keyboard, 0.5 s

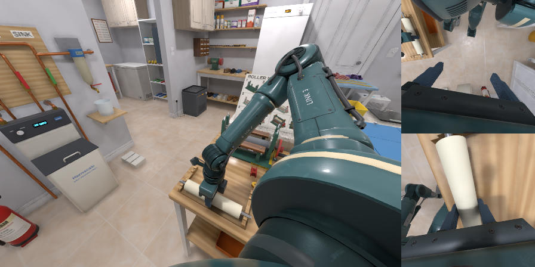R 40 480 277, -1 100 0, 49 0 87, 43. L -241 92 15, 0 100 0, -78 0 -62, 110. Base. Head -39 34. Camera 510, 0 57 82, 100 0 0

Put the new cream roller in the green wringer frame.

R> d7 r44 w11 x9
